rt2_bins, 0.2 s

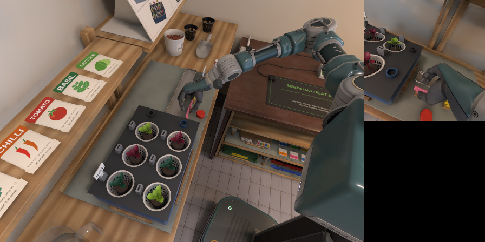R 493 -164 93, -4 34 -94, 98 21 3, 23, tips 15 28 124, 23 66 125, 6 66 125, -10 40 66, -21 39 60. Base. Camera 277 320 731, 26 -53 -81, -87 -50 5

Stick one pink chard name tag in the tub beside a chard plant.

0 128 128 121 129 129 127 205 128 130 128 128 127 128 128 127 128 128 128 128 128 128 128 128 128 128
